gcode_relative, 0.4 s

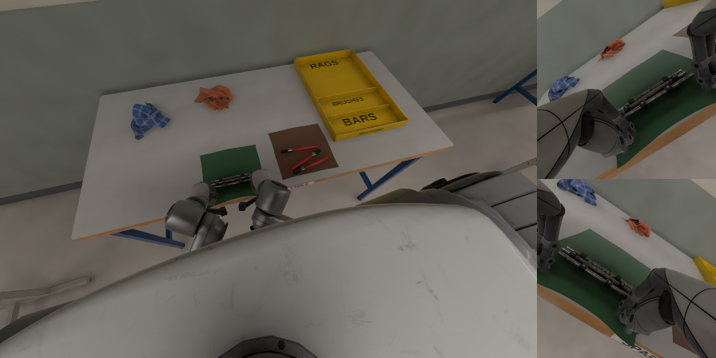R 379 -60 817, 3 7 -100, 100 -7 3, 0, tips 20 56 131, 27 61 137, 6 43 130, -11 51 131. L 390 106 816, 2 -7 -100, -100 7 -3, 0, tips 20 -56 131, 27 -60 137, 6 -46 130, -11 -51 132. Base. Camera 110 -19 1463, 42 -14 -90, -31 -95 0

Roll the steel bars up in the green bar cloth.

T1 G91 G1 X-12.9 Y1.1 Z0.1
T1 M100 (thumb) 0.1 0.7 -1.0
T2 G91 G1 X-12.4 Y1.2 Z0.1 A0.0 B0.0 C0.0 S0.1
